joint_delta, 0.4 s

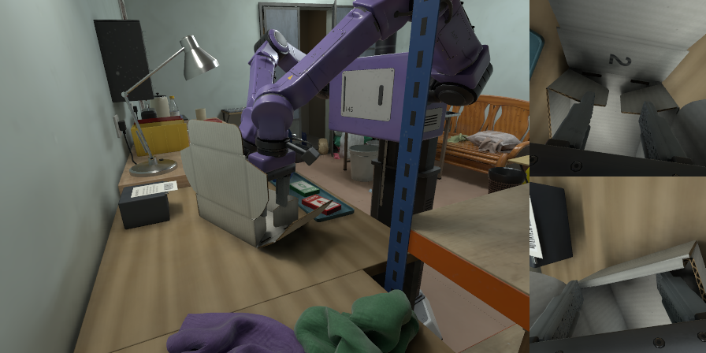R joints 120 -2 39 84 -73 -55 9, 618 -38 59, 53 -14 -83, -84 -2 -54, 86. L joints 130 7 20 84 -6 -56 -39, 569 148 73, 3 -8 -100, 97 23 1, 54. Torso joints 728. Base. Camera 850 635 340, -45 -83 -33, -86 50 -6

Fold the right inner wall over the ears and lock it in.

R470500491470506504474498 L476494498479504487500502 T499
